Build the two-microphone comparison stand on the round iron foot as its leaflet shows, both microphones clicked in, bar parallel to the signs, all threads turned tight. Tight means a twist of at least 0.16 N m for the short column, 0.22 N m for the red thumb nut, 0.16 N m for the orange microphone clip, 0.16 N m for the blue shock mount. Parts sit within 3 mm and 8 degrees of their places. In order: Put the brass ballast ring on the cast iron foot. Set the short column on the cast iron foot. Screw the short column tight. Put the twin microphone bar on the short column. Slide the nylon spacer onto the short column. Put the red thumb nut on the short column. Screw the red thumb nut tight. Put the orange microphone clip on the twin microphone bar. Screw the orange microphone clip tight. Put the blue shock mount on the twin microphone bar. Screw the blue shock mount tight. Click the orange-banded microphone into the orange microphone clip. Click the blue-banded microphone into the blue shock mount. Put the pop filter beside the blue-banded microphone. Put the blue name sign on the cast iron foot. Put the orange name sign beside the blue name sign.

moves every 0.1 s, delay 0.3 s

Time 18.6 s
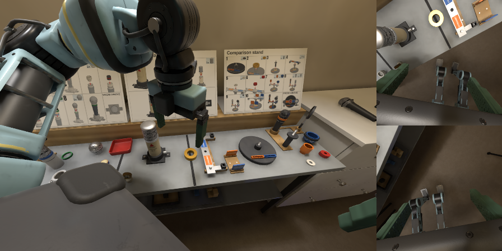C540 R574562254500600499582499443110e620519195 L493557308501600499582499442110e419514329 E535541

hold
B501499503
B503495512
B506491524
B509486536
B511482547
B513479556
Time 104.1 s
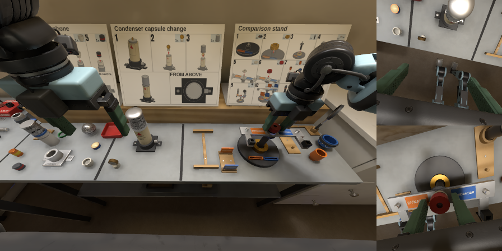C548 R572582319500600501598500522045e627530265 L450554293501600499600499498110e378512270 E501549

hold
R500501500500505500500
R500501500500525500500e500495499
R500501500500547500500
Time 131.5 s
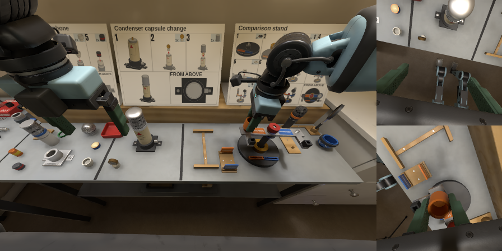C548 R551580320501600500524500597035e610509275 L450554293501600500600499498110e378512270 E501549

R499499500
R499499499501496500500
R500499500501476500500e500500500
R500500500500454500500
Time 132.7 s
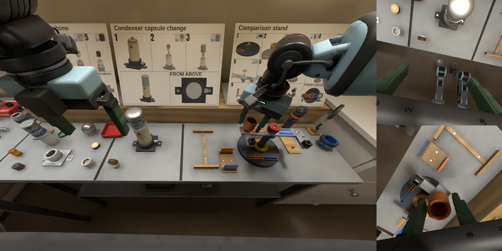C548 R551580320500600500416500554047e612514275 L450554293501600499600499498110e378512270 E501549

R501500500501443500500e501505501
R500500500501442500500
R500500500501442499500
R500500501500443499500e501505501
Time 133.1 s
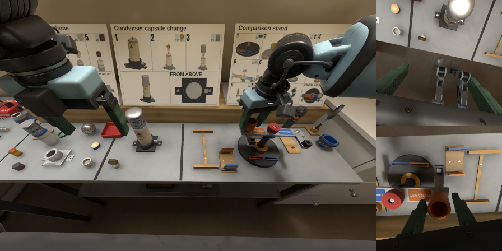C548 R551580320500600500405500470047e614518276 L450554293501600500600499498110e378512270 E501549

R500500501500442499500
R500500500501443500500
R500500500501443500500e501503500
R500500500500442499500
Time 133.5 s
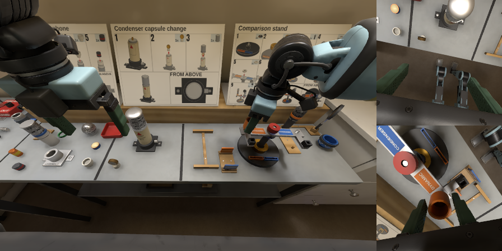C548 R551580320500600500462500407047e614520276 L450554293501600499600499498110e378512270 E501549

R499499500500443499500
R500500500500443500500e500504501
R500500500501442500500
R500500500501442500500
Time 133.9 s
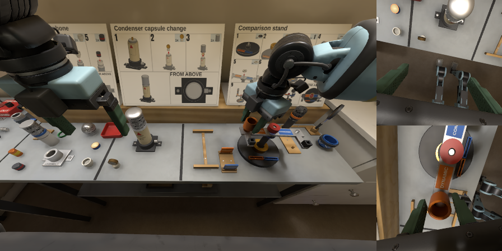C548 R551580320500600501547500412047e614522277 L450554293501600500600499498110e377512270 E501549

R500500500500442499500e500503501
R500500500500443499500
R500500500501442500500
R500500500501447500494
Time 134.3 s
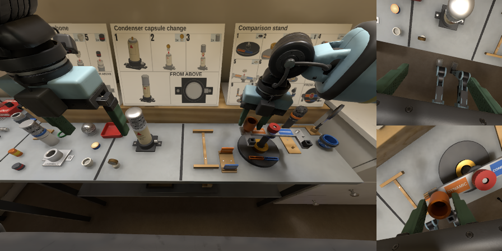C548 R551580320500600501598500481047e615525277 L450554293501600500600499498110e378512270 E501549

R500499500500468499500
R500500500500488499494
R500500500500498500494e500496499
R500500500500500500494
